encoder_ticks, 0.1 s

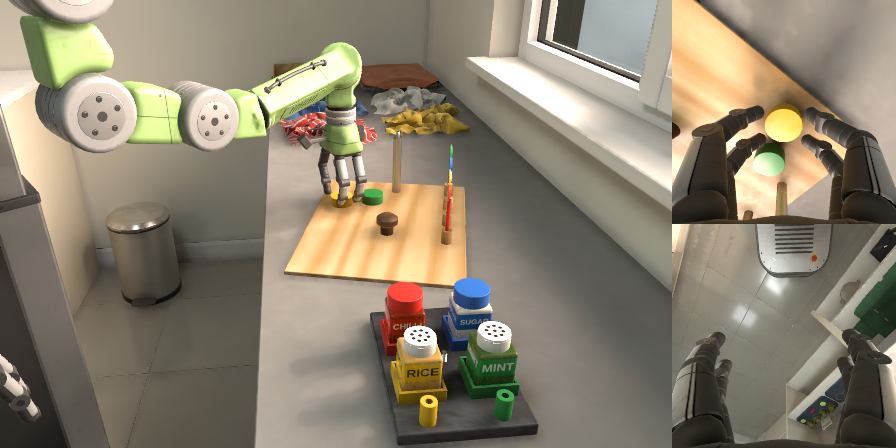R joints -23 -42 94 66 75 -164 8, 383 -68 137, 0 0 -100, 0 100 0, 126, tips 18 -74 147, 18 74 147, -18 74 147, -18 -74 147. L joints 94 0 63 38 45 -127 -64, 46 669 34, 0 -1 -100, -97 25 0, 44, tips 18 30 147, 18 -30 147, -18 -29 147, -18 30 147. Torso joints 740. Base. Camera 869 -15 508, -69 56 -46, 64 77 -2
1786,1569,3120,2800,2898,177,2135,126,18,-74,147,18,74,147,-18,74,147,-18,-74,147,3119,2049,2761,2485,2557,609,1321,44,18,30,147,18,-30,147,-18,-29,147,-18,30,147,740,0,0,2048

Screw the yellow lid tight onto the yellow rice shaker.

1786,1569,3120,2800,2898,177,2135,126,18,-74,147,18,74,147,-18,74,147,-18,-74,147,3118,2047,2749,2491,2547,625,1311,35,18,24,147,18,-25,147,-18,-23,147,-18,24,147,740,0,0,2048
